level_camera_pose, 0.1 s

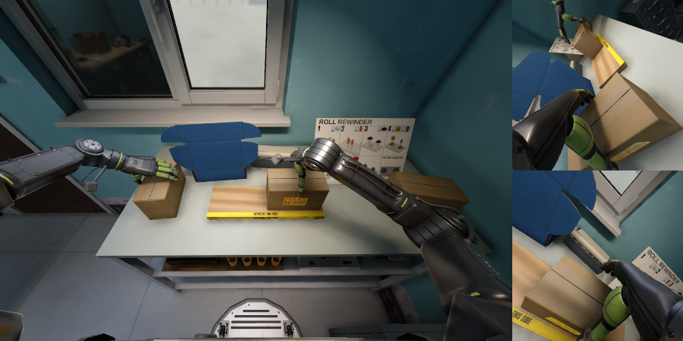R 145 451 415, 5 100 5, -2 -5 100, 96, tips 15 -24 116, 21 117 118, 4 118 119, -12 118 115, -28 112 97. L -384 511 437, 2 96 27, -99 5 -10, 96, tips 15 23 117, 21 -117 118, 4 -117 119, -13 -118 115, -28 -115 95. Base. Head 0 46. Camera 631, 0 72 70, 100 0 0
R536613354505600505498495600096t500500500i500500500m500500500r500500500l500500500 L404628359502596527401505490096t500500500i500500500m500500500r500500500l500500500 B500500500 E500500

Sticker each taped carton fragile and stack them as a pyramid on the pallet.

R536606354505600504498496600096t501501501l500502498
